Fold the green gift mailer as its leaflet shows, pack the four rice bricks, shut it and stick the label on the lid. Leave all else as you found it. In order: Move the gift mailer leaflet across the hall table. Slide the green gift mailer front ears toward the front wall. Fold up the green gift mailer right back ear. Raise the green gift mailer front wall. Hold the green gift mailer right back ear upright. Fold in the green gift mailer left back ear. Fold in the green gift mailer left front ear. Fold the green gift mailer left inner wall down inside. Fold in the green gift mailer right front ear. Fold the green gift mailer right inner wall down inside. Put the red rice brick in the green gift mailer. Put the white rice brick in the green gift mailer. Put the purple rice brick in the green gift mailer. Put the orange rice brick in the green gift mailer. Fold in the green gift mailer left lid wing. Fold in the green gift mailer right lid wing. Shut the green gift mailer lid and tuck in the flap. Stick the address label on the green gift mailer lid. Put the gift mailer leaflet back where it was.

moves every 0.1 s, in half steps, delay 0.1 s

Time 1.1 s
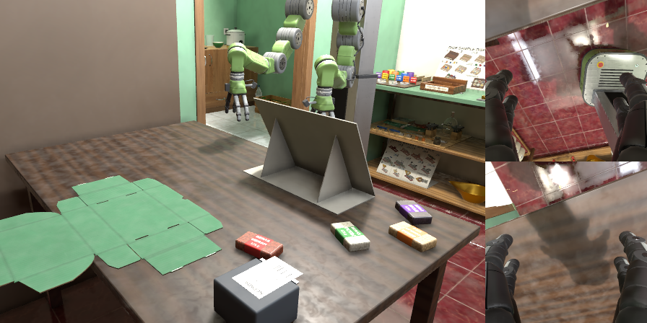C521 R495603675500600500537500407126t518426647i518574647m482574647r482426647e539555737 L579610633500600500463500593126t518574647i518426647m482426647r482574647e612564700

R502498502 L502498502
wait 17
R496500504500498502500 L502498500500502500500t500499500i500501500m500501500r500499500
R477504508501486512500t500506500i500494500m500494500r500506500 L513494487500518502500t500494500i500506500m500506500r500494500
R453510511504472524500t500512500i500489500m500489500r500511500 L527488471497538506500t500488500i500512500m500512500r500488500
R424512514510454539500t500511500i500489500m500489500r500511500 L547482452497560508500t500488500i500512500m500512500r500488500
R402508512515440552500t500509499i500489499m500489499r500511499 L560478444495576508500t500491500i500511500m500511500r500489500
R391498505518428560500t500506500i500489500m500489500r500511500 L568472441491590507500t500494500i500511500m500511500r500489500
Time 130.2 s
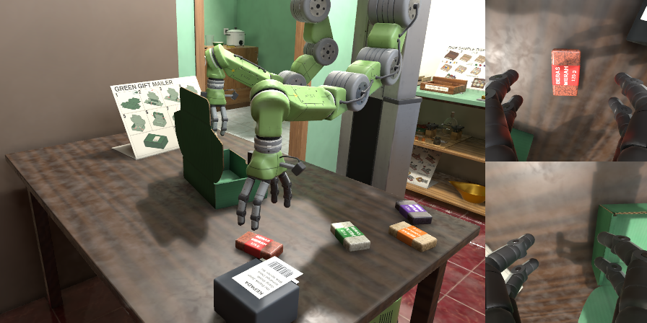C521 R473599603492600496546500411076t518454646i518546647m482546647r482454646e546563631 L513606456500600500440500420119t519568646i518433647m482433647r482567647e567546510

L493546509t500488501i500509500m500509500r500491500
L491570513t500487500i500511499m500511499r500489499
L489576511i500510500m500510500r500489500
L493572509498498502500t500496500i500511500m500511500r500489500
L495558506t500497500i500512500m500512500r500488499
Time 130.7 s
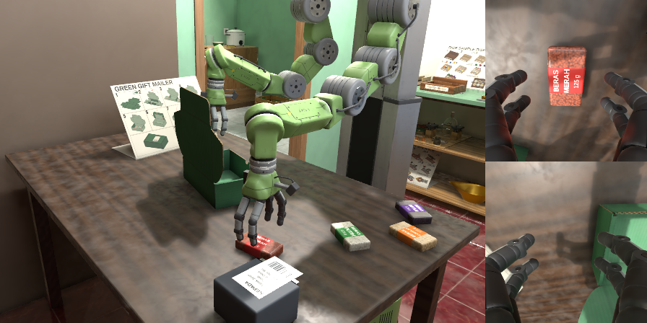C521 R473600603492600496546500411076t518454646i518546647m482546647r482454646e546563631 L511620458501600501440501420093t518554647i518445647m482445647r482554647e566549511

L500548504t500496500i500511498m500511498r500488496
L502544504t500493500i500511493m500511493r500488491
L502528502t500492499i500512486m500512486r500487485
Lt500491496i500512486m500512486r500489488
Lt500491492i500504493m500504493r500500498
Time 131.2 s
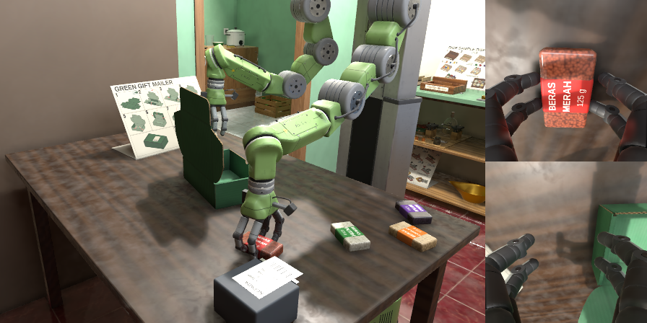C521 R473599603492600496546500411076t518454646i518546647m482546647r482454646e546563631 L510631458500600500440500420065t518545646i518464637m482464638r482535636e565551510

Lt500491489i500497503m500497503r500503504
L502496502500500500500t500489489i500500501m500501502r500498501
Lt500490498i500510497m500510497r500488495
Lt500490504i500522490m500522490r500477490
Lt500484502i500531485m500530485r500472486
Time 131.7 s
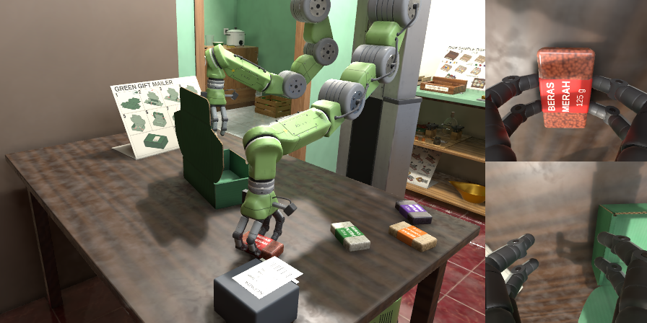C521 R473599603492600496546500411076t518454646i518546647m482546647r482454646e546563631 L510631458500600500440500420053t518534636i518465635m482465635r482534634e565551510

Lt500482499i500528487m500527488r500472487
Lt500481496i500526490m500525491
Lt500480495i500525491m500524492
L502494502
L502472500
L502444502
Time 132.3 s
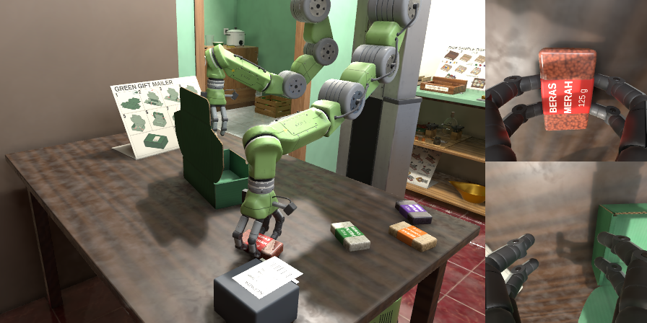C521 R473600603492600496546500411076t518454646i518546647m482546647r482454646e546563631 L510630458500600499440500420051t518534641i518467633m482467632r482535634e565551511

L501418510500502500500
L503408526500504500500
L510420559502510500500
L515440594502516500500t500479493m500524493
L518458618502518498500
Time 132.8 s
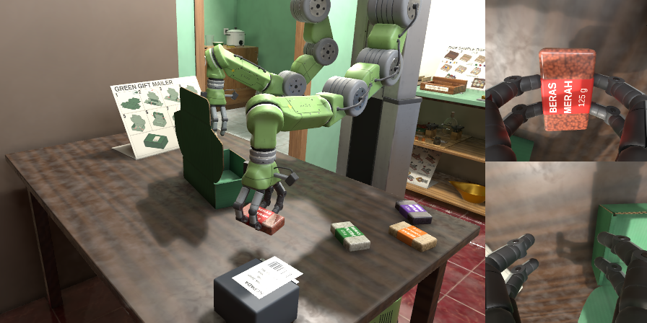C521 R473599603492600496546500411076t518454646i518546647m482546647r482454646e546563631 L511613463499600499438499422051t518534641i518467633m482467632r482535634e569550516

L517466626502520498500
L517472630502520498500e542516566
L511476630502520498500
L493482630502522498500
L475488628502522498500
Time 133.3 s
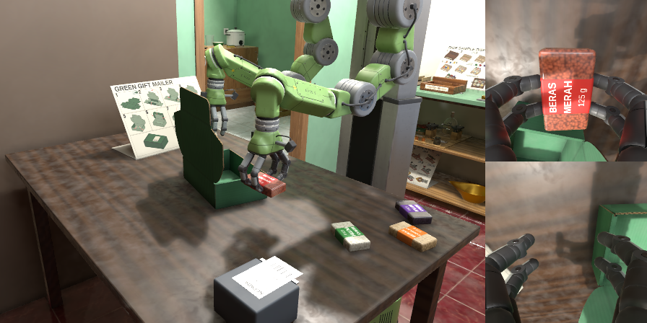C521 R473600603492600496546500411076t518454646i518546647m482546647r482454646e546563631 L515604495499600499426499433051t518534641i518467633m482467632r482535634e580555534

L455496624502520498500
L442502617502518498500t500479492i500525491m500523494r500472488
L432506614504518500500
L429512607502518500500
L439528590502514500500
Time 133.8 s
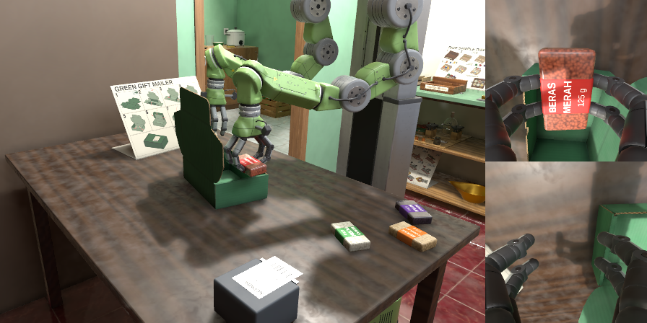C521 R473600603492600496546500411076t518454646i518546647m482546647r482454646e546563631 L501604527500600499414500448051t518533641i518466633m482466633r482534634e574553543

L455548568502510500500
L476570538502506502500
L492582515
L502580502
L502568500
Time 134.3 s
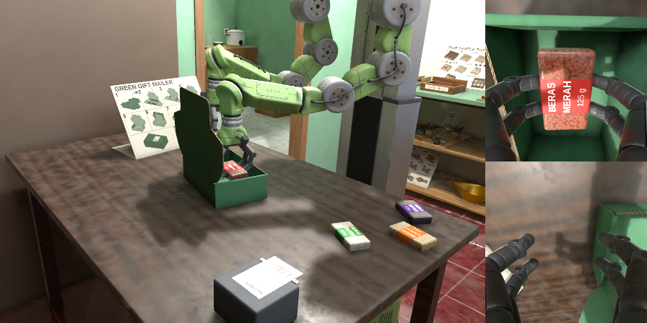C521 R473600603492600496546500411076t518454646i518546647m482546647r482454646e546563631 L493618539501600500411501454051t518533641i518466634m482466633r482534634e569556546

L502554498
L502538498
L502520500
hold
hold
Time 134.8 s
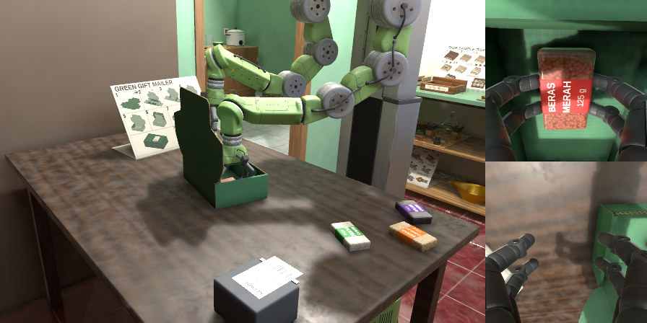C521 R473600603492600496546500411076t518454646i518546647m482546647r482454646e546563631 L493630539500600500411500454051t518533640i518466634m482466634r482534634e569559546

hold
Lt500484496i500521494m500519496r500479493
Lt500495499i500508499m500507499r500492498
Lt500501501i500500501m500500501r500500501
Lt500501502i500499502m500499502r500501502
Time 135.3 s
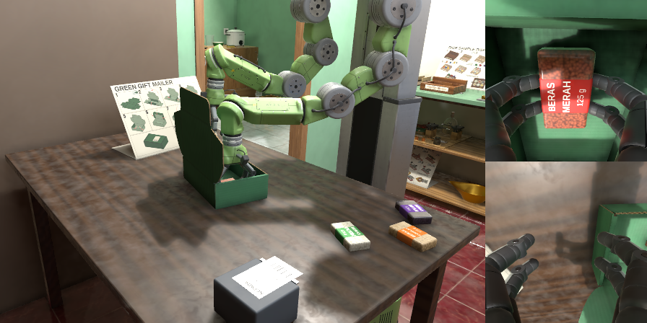C521 R473600603492600496546500411076t518454646i518546647m482546647r482454646e546563631 L493630539500600500411500454053t518534641i518465635m482465635r482535635e569559546

Lt500502503i500499503m500499503r500501503
Lt500501503i500499504m500499504r500502504
Lt500504505i500495509m500495509r500505509
Lt500510505i500489510m500489510r500511509
Lt500514503i500485507m500485507r500515507
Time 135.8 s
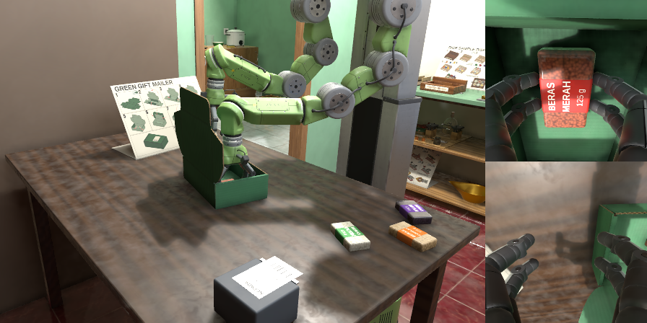C521 R473600603492600496546500411076t518454646i518546647m482546647r482454646e546563631 L493630539500600500411500454065t518539647i518457644m482458644r482542644e569559546

Lt500523500i500484503m500484503r500517503
Lt500530497i500483500m500483500r500517500
Lt500527496i500485500m500484500r500515500
Lt500510499m500485499
Lt500499501m500489499r500505500
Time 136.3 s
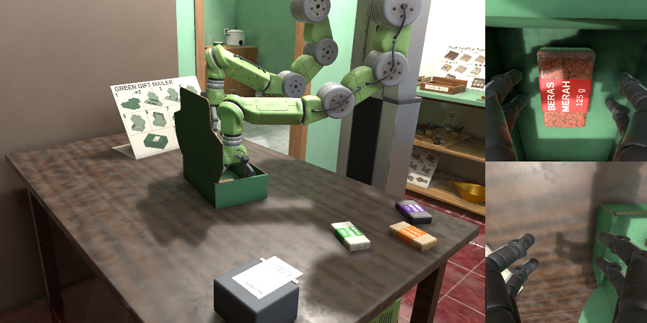C521 R473600603492600496546500411076t518454646i518546647m482546647r482454646e546563631 L493630539500600500411500454121t519573645i518435647m482436647r482565647e569559546

Lm500497499
Lt500496501m500502500
Lt500498500
Lm500502500
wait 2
L502494500
L502472500
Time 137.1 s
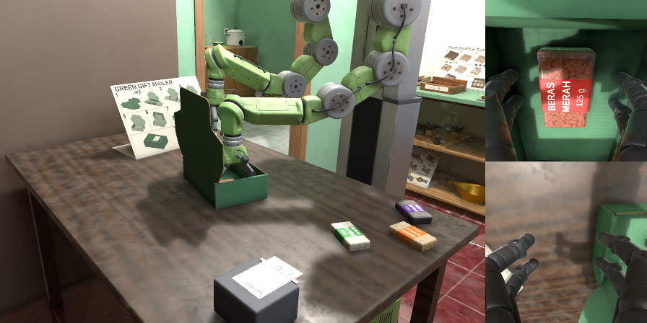C521 R473600603492600496546500411076t518454646i518546647m482546647r482454646e546563631 L493630539500600500411500454119t519567647i518433647m482432647r482567647e569559546

L502446500
L500420500
L502406496500496500500
L512408479500482498500
L528422457503462494500
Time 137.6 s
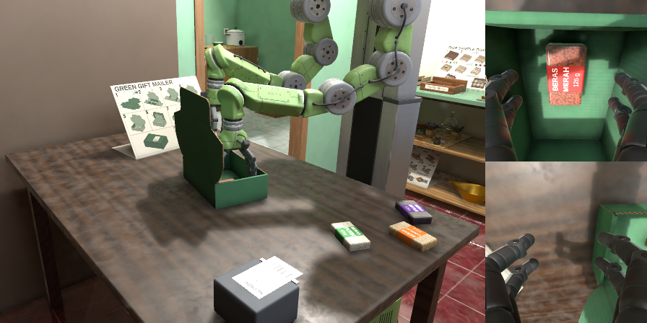C521 R473600603492600496546500411076t518454646i518546647m482546647r482454646e546563631 L493616539499600500412499453119t519568647i518433647m482432646r482567647e570556546

L543452430503436490500
L555476409503418490500
L563492398505408490500
L563494396505406490500
L563494398503406488500
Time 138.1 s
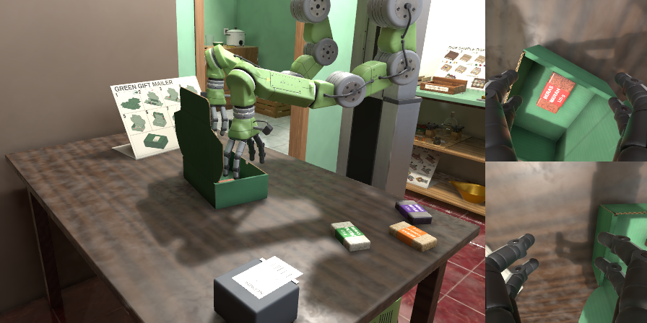C521 R473600603492600496546500411076t518454646i518546647m482546647r482454646e546563631 L503604521504600504450505414119t519568647i518433647m482432646r482567647e575550540

L562494400503408488500
L564494400503408488500
L564494400503408490500
L564492402501408490500e510484461
L566494404501408490500e512488461
